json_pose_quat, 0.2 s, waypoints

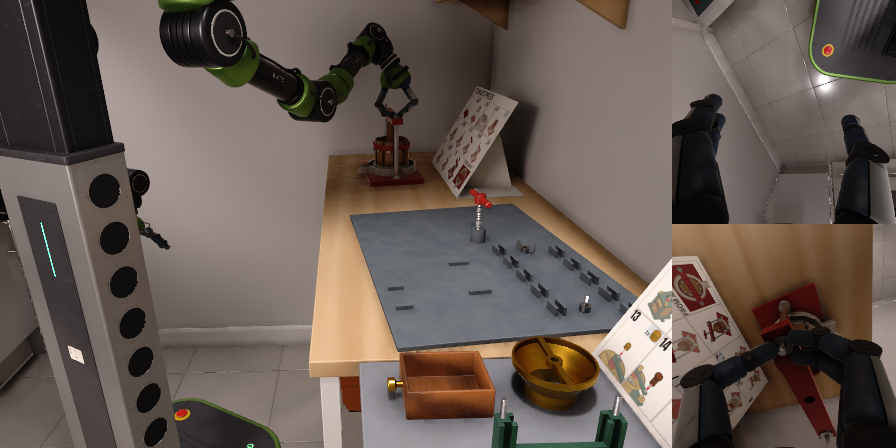R 754 -310 1089, -2 -2 -100, -28 96 -2, 11, tips 0 -15 129, 12 12 131, -12 14 131. L 191 221 746, 30 0 -95, -95 0 -30, 126, tips 0 75 145, 12 -74 147, -12 -74 147. Base. Camera -656 -933 1339, 80 48 -36, 50 -86 -4
{"right": {"position": [0.754, -0.310, 1.089], "rotation": [0.011, 0.140, -0.990, 0.010], "gripper": 0.011, "thumb": [0.000, -0.015, 0.129], "index": [0.012, 0.012, 0.131], "middle": [-0.012, 0.014, 0.131]}, "left": {"position": [0.191, 0.221, 0.746], "rotation": [0.107, -0.698, 0.700, -0.106], "gripper": 0.126, "thumb": [0.000, 0.075, 0.145], "index": [0.012, -0.074, 0.147], "middle": [-0.012, -0.074, 0.147]}, "base": [0.000, 0.000, 0.000]}

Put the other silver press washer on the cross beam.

{"right": {"position": [0.754, -0.310, 1.087], "gripper": 0.015, "thumb": [0.000, -0.018, 0.129], "index": [0.012, 0.015, 0.131], "middle": [-0.012, 0.016, 0.131]}}
